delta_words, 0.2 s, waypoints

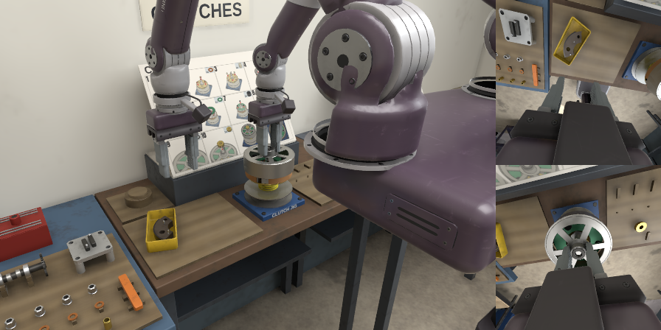R 49 375 849, 0 100 0, 82 0 58, 30. L -145 337 676, 0 100 -1, 82 1 58, 52. Base. Camera 532, 0 44 90, 100 1 0

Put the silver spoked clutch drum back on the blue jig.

R down 2 away 2 close 30 L right 0 B500500500
